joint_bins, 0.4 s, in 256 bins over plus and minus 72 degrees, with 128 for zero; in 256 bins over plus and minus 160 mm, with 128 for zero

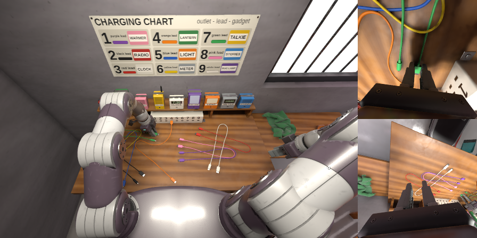R joints 56 -3 48 95 25 46 -103, 295 -419 1028, 23 21 -95, -48 87 7, 26. L joints 3 54 26 68 24 38 -122, 515 155 835, -4 -26 -97, 99 -16 0, 18. Torso joints 751. Base. Head 0 52. Camera 15 -2 1620, 62 0 -79, 0 -100 0

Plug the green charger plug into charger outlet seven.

128 128 128 128 128 128 128 70 128 128 128 128 128 128 128 0 128 128 128 128 128 128
